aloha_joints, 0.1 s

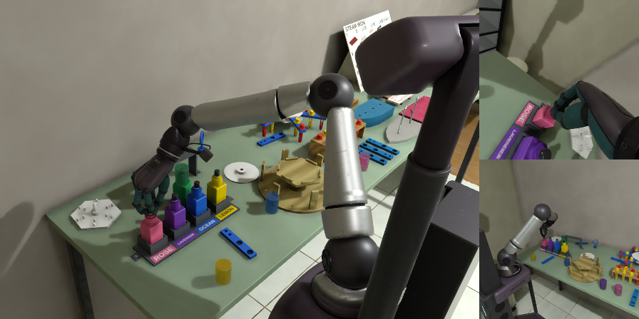R joints 38 46 62 89 1 55 -81, 529 141 130, 2 6 -100, -1 100 6, 0, tips 19 42 123, 23 47 123, 4 60 126, -10 43 56, -22 42 51. Torso joints 606. Base. Camera -188 667 880, 53 -63 -56, -74 -67 5
[0.664, 0.800, 1.076, 1.559, 0.012, 0.957, -1.412, 0.00, 0.019, 0.042, 0.123, 0.023, 0.047, 0.123, 0.004, 0.060, 0.126, -0.010, 0.043, 0.056, -0.022, 0.042, 0.051, 0.606, 0.000, 0.000, 0.000]

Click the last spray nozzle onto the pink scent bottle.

[0.647, 0.802, 1.059, 1.554, -0.002, 0.961, -1.400, 0.00, 0.019, 0.063, 0.113, 0.021, 0.041, 0.120, 0.005, 0.045, 0.119, -0.010, 0.043, 0.056, -0.022, 0.042, 0.051, 0.606, 0.000, 0.000, 0.000]
